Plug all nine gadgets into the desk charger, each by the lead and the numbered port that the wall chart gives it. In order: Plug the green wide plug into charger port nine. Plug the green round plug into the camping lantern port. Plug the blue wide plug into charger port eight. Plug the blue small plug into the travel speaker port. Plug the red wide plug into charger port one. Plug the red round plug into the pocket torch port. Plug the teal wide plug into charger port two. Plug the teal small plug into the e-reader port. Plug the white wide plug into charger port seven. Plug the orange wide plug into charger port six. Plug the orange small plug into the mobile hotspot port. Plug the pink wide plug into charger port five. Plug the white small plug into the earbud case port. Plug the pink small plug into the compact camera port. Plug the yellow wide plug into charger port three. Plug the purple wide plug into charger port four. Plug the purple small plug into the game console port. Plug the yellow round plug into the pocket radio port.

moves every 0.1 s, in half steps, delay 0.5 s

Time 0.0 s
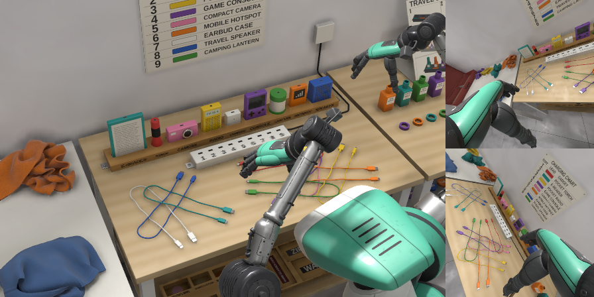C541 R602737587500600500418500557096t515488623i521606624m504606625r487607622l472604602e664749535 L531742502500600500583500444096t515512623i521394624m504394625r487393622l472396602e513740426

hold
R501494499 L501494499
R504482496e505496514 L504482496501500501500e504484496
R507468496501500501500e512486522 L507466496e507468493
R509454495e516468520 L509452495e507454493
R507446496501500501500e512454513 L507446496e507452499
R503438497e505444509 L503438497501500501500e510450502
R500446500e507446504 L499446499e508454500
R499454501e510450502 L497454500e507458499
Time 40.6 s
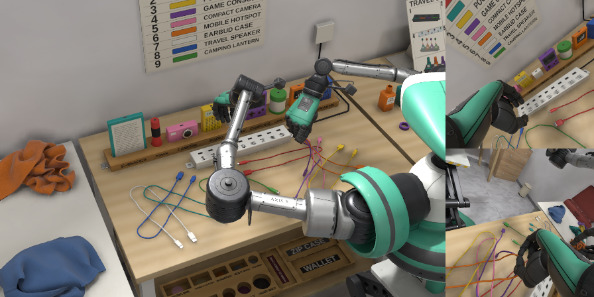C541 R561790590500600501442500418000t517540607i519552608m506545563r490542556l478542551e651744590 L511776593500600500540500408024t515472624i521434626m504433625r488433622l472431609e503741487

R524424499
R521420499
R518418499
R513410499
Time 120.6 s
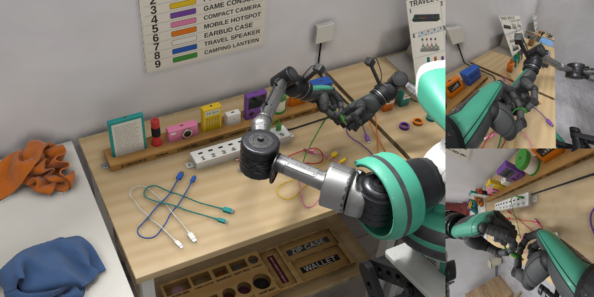C541 R590786600447499415443574535000t520534606i522554607m507545563r490543556l478542551e700793589 L590781605559568456451487414000t518464607i519446609m506457574r490460566l478461560e523746525

Lm500500497r500500497l500500498
Lm500500497l500500498
Lt501489494m500500497r500499497l500499498
Rt501507497i499493496
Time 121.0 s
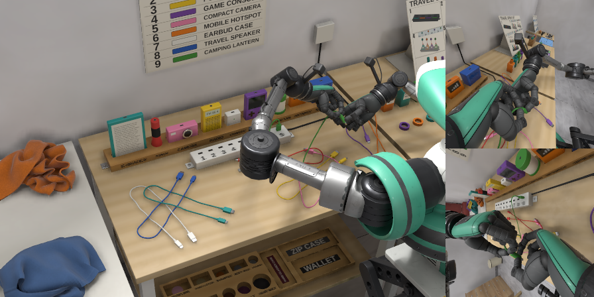C541 R590786600447499415443574535000t520534607i522554607m507545563r490543556l478542551e700793589 L590781605559568456451487414000t518463606i520447608m506456570r490460563l479461556e523746525

Rt500502499i499498499 Lm500499498l500499498
Rt500499500i500501500 Li502512492m500499498r499499499
Ri501501500
Rt501498500i501502500
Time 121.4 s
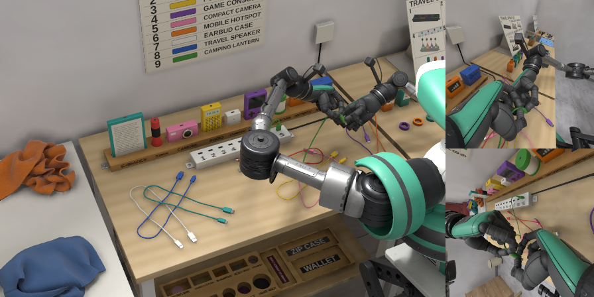C541 R590786600447499415443574535000t520534606i522554607m507545563r490543556l478542551e700793589 L590781606559568456451487414000t518463606i520447608m506456566r491460559l479460553e523746525

Rt501497500i501503500 Lr500498499l500499500
Rt500494500i500508500m500499502r500499502l500499501
Rt498496500i498508500m500499506r500498504 Lt501491495i502510494
Rt498499500i497506500m500498507r500499503l501498505 Lt500494497i501507496
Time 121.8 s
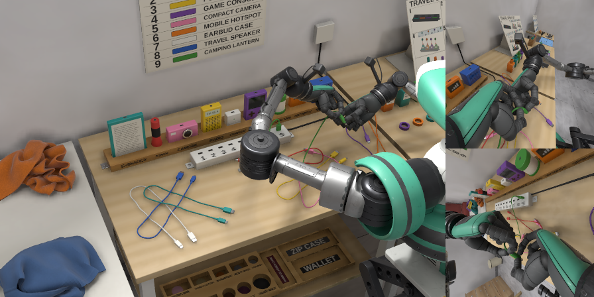C541 R590786601446499416443574535002t520533607i521555608m507545563r490543556l478542551e700793589 L590781605559568456451487414000t518463606i519447609m506455563r490459557l478459551e523746525

Rt498502500m500499507r500499506l501499504 Lt500495498
Ri498501500m499500505
Rt499501500m499501504r500499504l500500502
Ri499500500r500500502
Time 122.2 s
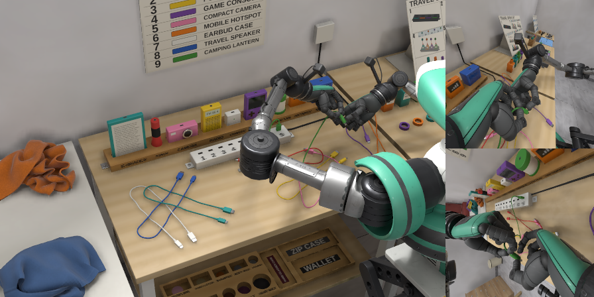C541 R590786601447499415443574535009t521528607i522561608m507544564r490542557l478541552e700793589 L590781605559568456451487414000t518463606i519447609m506455563r490457556l478458551e523746525

Rr500500502l500500502
Lt501494497
R503502500l500500502
R507504502
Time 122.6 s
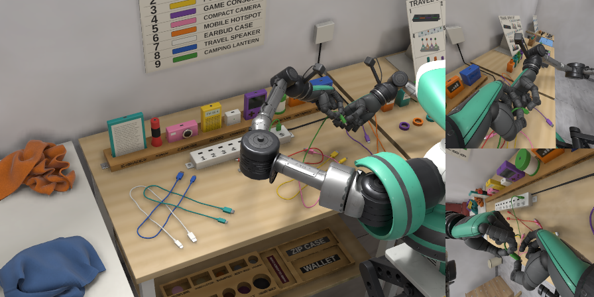C541 R590786601447499415443574535010t518529607i519565608m506543573r490540563l479540556e700793589 L590781605559568456451487414000t517463606i519447609m506455563r490457556l478458551e523746525

R517510506 Li502508496
R526512511 L499498501i502508495
R537516523 L494496508501496504500t501493496
R545514534501498501500 L485492516503490509500i500508495
R545512540507494504500 L472488532504480519500t501492496
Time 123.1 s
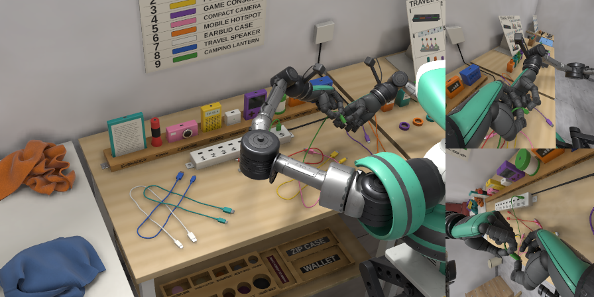C541 R591786601447499415443574535010t518529607i518565608m506543574r490540566l478540559e700793589 L590781605559568456451487414000t518463606i519447609m506455563r490457556l478458551e523746525

R540506537514490506500 L459484547506472527500e504456502
R526496525521484511500 L447480560507466537500t501491496i502509494e511442509
R514490509529478514500 L441476569508460541500t501490495i502510493e515440510
R504488496535474517500 L439476573510458543500t501489494i502511492e523438519
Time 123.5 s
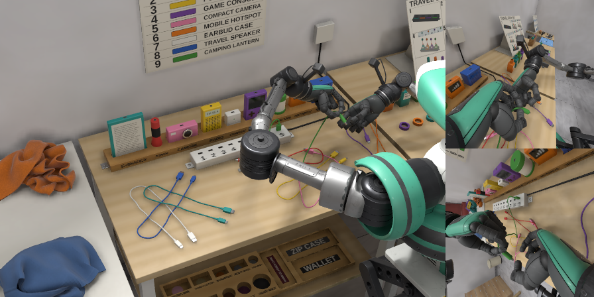C541 R595788603446499416443574535010t518529607i518565608m506543574r490540566l478540559e704794588 L589781606559568457452487413000t518464606i521447609m506455563r490457556l478458551e523746525

R498484489537472520500 L438476574510456543500t501488494i502512492e529440522
R495484486537472520500 L441476574510456546500e539440530
R496486484537472520500 L441480574510456546500
R496482484539472521500 L441478577508458544500
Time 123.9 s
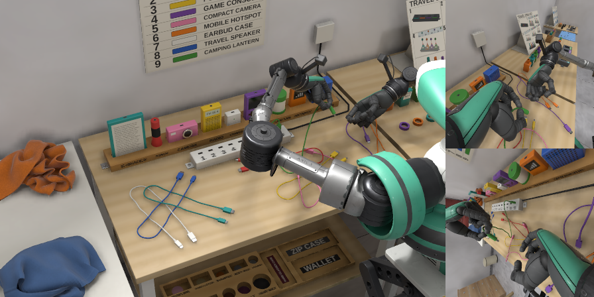C541 R603790610452504412437568538010t518529607i518565608m506543574r490540566l478540559e705792589 L581779615553579469470483406000t518464606i519447609m506455563r490457556l478458551e524738526

R498484483537472520500 L442484576507462540500
R498484483539472518500 L448492576507468534500
R496482481539472518500 L452504575506474527500e567502558
R496482481537472520500 L461520566504484519500
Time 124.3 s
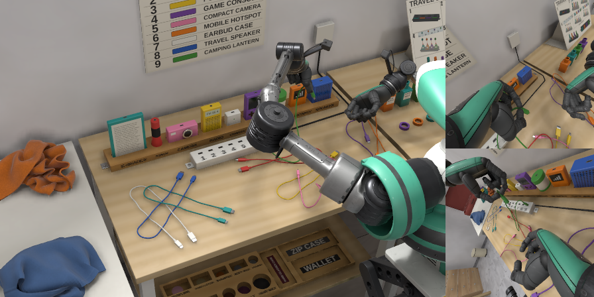C541 R604788608468522408422549539010t518529607i518565608m506543574r490540566l478540559e702790591 L568775631533594488505485401000t517463607i519447609m506455563r490457556l478458551e530726530

R498484483537472520500 L471528557
R498484486533474518500 L481534542501498504500
R498488486528478515500 L489532526
R499490487521484511500 L495526513
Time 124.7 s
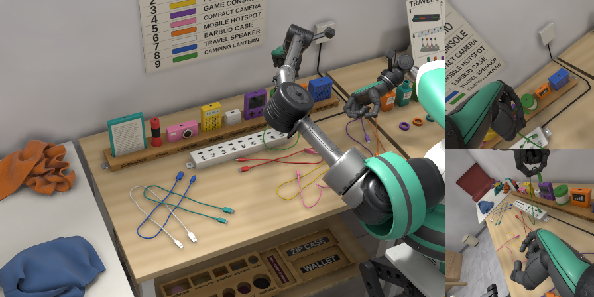C541 R604786605481543412410527533010t518529607i518565608m506543574r490540566l478540559e699789593 L555772647509600498533495406000t517463607i519447609m506455563r490457556l478458551e541721540

R500494492515490508500 L498518504
R500496494
hold
L501500499
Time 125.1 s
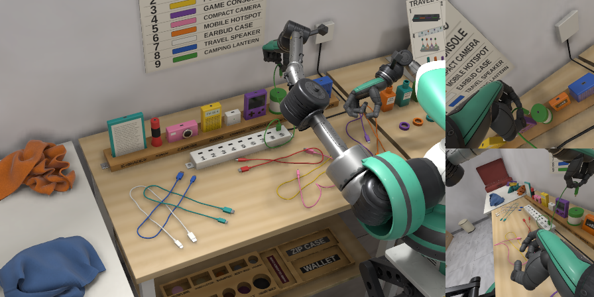C541 R604783603490563423402508519010t518529607i518565608m506543574r490540566l478540559e696788595 L548776659501600500540499408000t517463607i519447609m506455563r490457556l478458551e552727551

hold
hold
L500504500501500501500
L500508500
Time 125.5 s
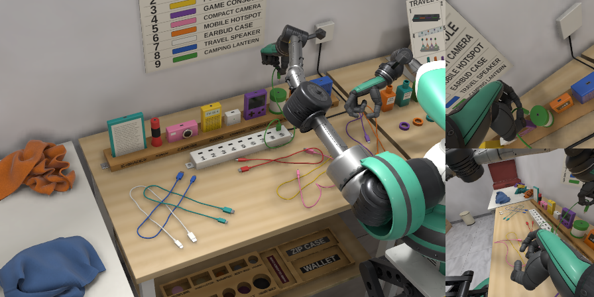C541 R604782601492571430401500511010t518529607i518565608m506543574r490540566l478540559e695787595 L548780661500600500540500408000t517463607i519447609m506455563r490457556l478458551e553730552

L503518500504500504500
L503524500505500506500
L504530502504500507500
L504530502504498507500
L506528500505500506500e490512498
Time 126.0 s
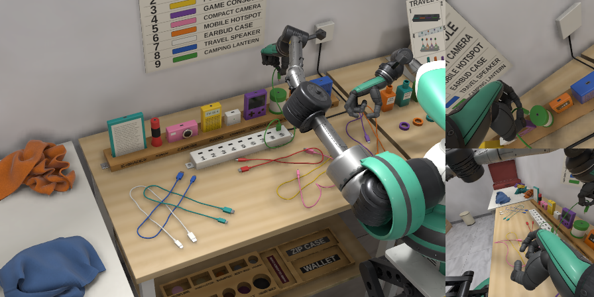C541 R604782601492571430401500511010t518529607i518565608m506543574r490540566l478540559e696787595 L548781661500600501540501408000t517463607i519447609m506455563r490457556l478458551e553730552

L503522500
L500514500501500501500
L500508500
hold
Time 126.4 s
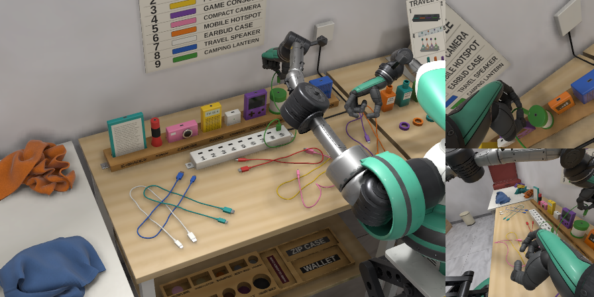C541 R604782601492571430401500511010t518529607i518565608m506543574r490540566l478540559e696787595 L548785661496600503540505408000t517463607i519447609m506455563r490457556l478458551e552731552

hold
hold
hold
hold
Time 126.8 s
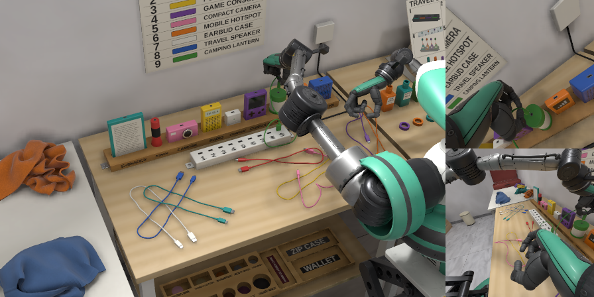C541 R604782601492571430401500511010t518529607i518565608m506543574r490540566l478540559e696787595 L549790661494600506540508409000t517463607i519447609m506455563r490457556l478458551e551733551

L500502500
L499506499
L500510497
L500508497
L500508500
L500508500
L500510500
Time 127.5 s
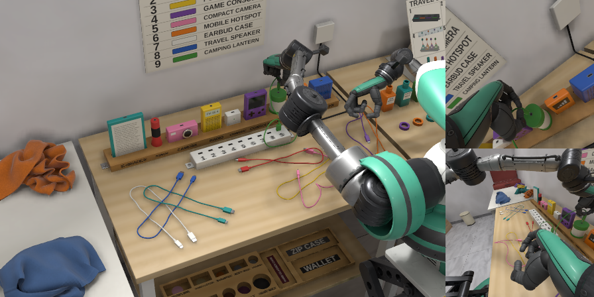C541 R604782601492571430401500511010t518529607i518565608m506543574r490540566l478540559e696787595 L549791661493600506540508409000t517463607i519447609m506455563r490457556l478458551e551733552

L501512499
hold
L500510500499500499500
hold
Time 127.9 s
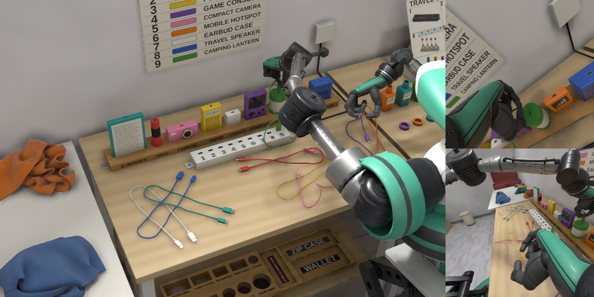C541 R604782601492571430401500511010t518529607i518565608m506543574r490540566l478540559e696787595 L548793661493600506540508409000t517463607i519447609m506455563r490457556l478458551e550734552

hold
hold
hold
L500510497500500500500t502487493i503513491
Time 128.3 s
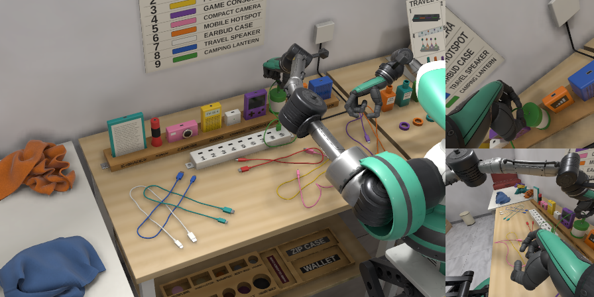C541 R604782601492571430401500511010t518529607i518565608m506543574r490540566l478540559e696787595 L549793661493600506540508409000t517463606i519447609m506455563r490457556l478458551e551734552

L500514497
L499518499
L500520500
L500524500
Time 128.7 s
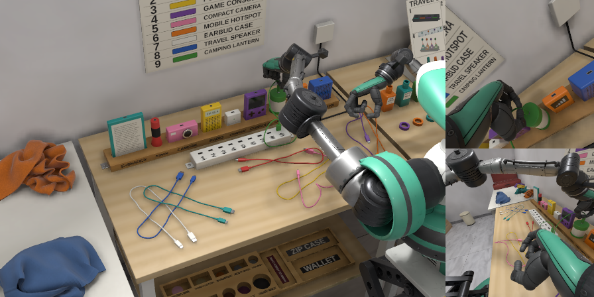C541 R604782601492571430401500511010t518529607i518565608m506543574r490540566l478540559e696787595 L549794661494600506540508409000t517463606i519447609m506455563r490457556l478458551e551735552

L500528500e497518500
L500528500e496520498
L499528499
hold
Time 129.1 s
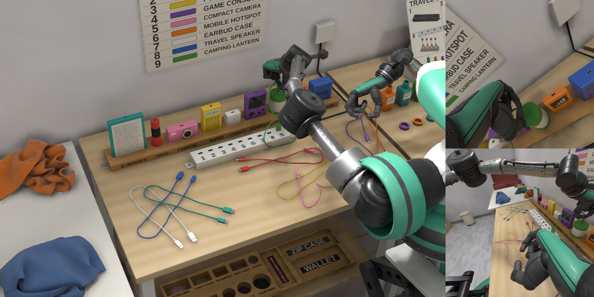C541 R604782601492571430401500511010t518529607i518565608m506543574r490540566l478540559e696787595 L548794661494600507540508409000t517463606i519447609m506455563r490457556l478458551e550735552

hold
hold
L500512500t502489495i502511493m500500501r500500501
L500504500t501496499i501502497m500501505r500501502l500500502
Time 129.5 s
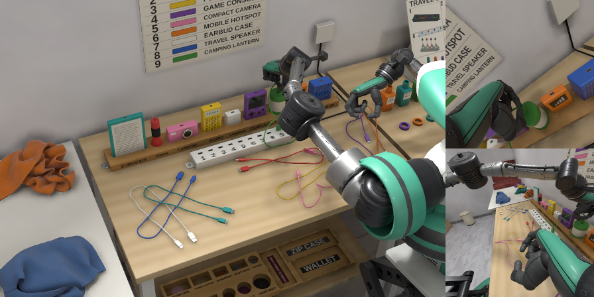C541 R604782601492571430401500511010t518529607i518565608m506543574r490540566l478540559e696787595 L549796661494600507540509409000t517464606i519447608m506455563r490457556l478458551e550737552

L500502500t501505501i499492499m500500506r500501505l501503505
Lt500508501i498488500m500502508r500502505l501503506
L500494500t500510501i498487501m500500507l501502506
L500484500i499494500m500500507r500500502
R500500500 L500472500t500502500r500500502
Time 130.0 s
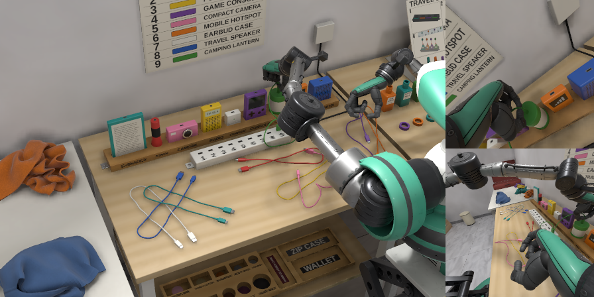C541 R604782601492571430401500511010t518529607i518565608m506543574r490540566l478540559e696787595 L548796661494600506540508409000t517464606i520447608m506455563r490457556l478458551e550737552

L500466500t500499500i500501500m499499503r500500502
L500464500m499500500r500500502
L501468499m500500499r500500502
L501480499m500500498
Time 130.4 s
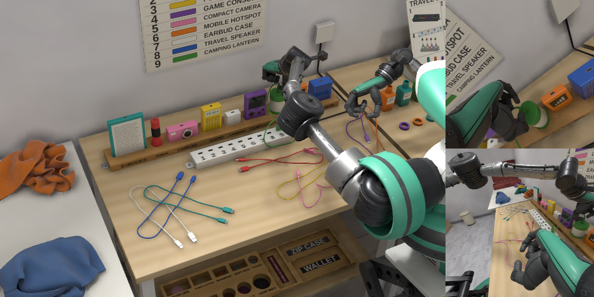C541 R604782601492571430401500511010t518529607i518565608m506543574r490540566l478540559e696787595 L548795661494600506540508409011t517472606i518434608m507457573r490459562l479461558e549737551

Lr500501501
Lr500501501
hold
L500498497
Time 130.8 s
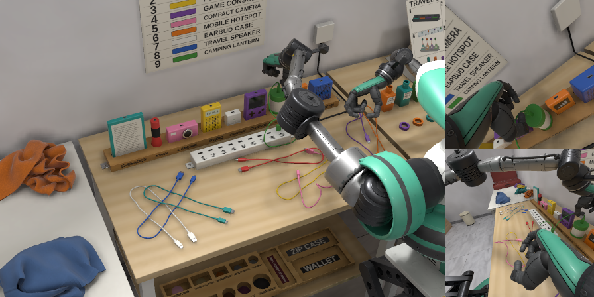C541 R604782601492571430401500511010t518529607i518565608m506543574r490540566l478540559e696787595 L548789661494600506540508409012t517472606i518434608m506456576r490459564l479461559e549734551

L505492490
L509484478
L513472458e467462468
L514466438e455452452
Re504496502 L507466417499500499500e446450436
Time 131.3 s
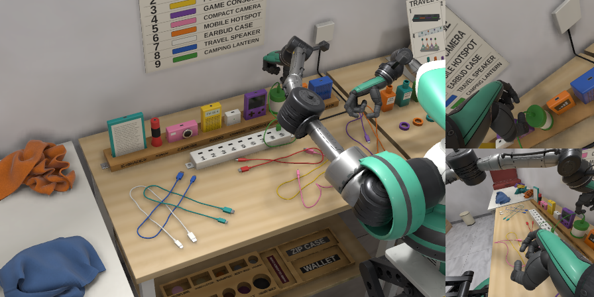C541 R604782601492571430401500511010t518529607i518565608m506543574r490540566l478540559e696787595 L549787661494600506540508409011t517472606i518434608m506456574r490460566l479461559e549733551

L499474402497500497500e438462424
L487482392496500496500e435470413
L476496386495500494500e437484409
L470502386493500493500e440494403
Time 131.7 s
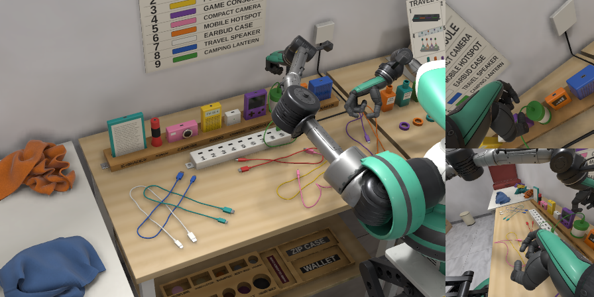C541 R604782601492571430401500511010t518529607i518565608m506543574r490540566l478540559e696787595 L551783655494600506540508409011t517472606i518434608m506456574r490460566l479461559e546729547

L469502387492502494500e447502402
L471502396493502496500e458508411
L476504410493500496500
L482500437
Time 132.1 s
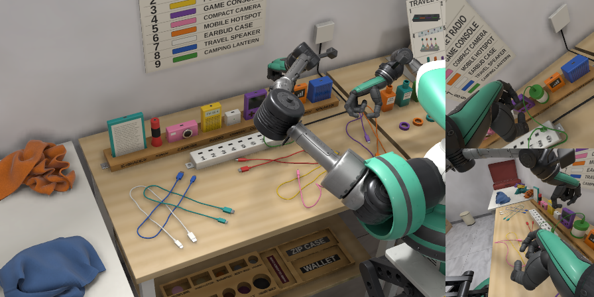C541 R604782601492571430401500511010t518529607i518565608m506543574r490540566l478540559e696786595 L549779635495600505540507409011t517472606i518434608m506456574r490460566l479461559e534721532

L489502459
L494502479
L497502491
hold
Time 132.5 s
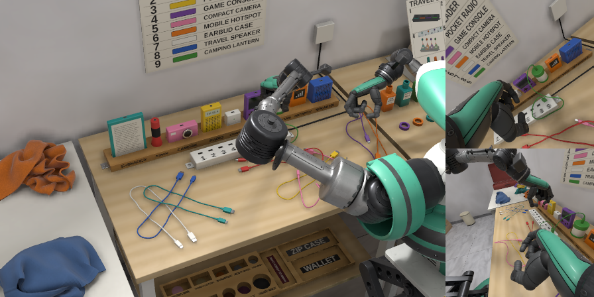C541 R604782601492571430401500511010t518529607i518565608m506543574r490540566l478540559e696787595 L543779614498600502540503408011t517472606i518434608m506456574r490460566l479461559e523721512

L500500500499500499500
hold
L500498500
hold
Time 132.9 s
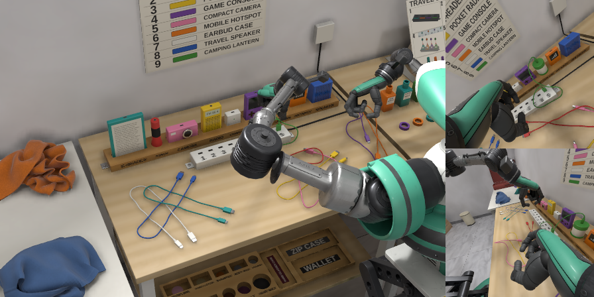C541 R604782601492571430401500511010t518529607i518565608m506543574r490540566l478540559e696786595 L541780606500600501540501408011t517472606i518434608m506456574r490460566l479461559e519723503

B499503500
L500500500 B497508500
B495514500
B494519500
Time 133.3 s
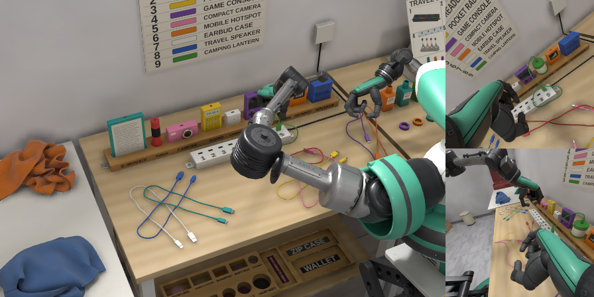C541 R604782601492571430401500511010t518529607i518565608m506543574r490540566l478540559e696786595 L541780606500600500540500408011t517472606i518434608m506456574r490460566l479461559e519723503

B492525500
B490531499
B488536499
B486540500
B485545500
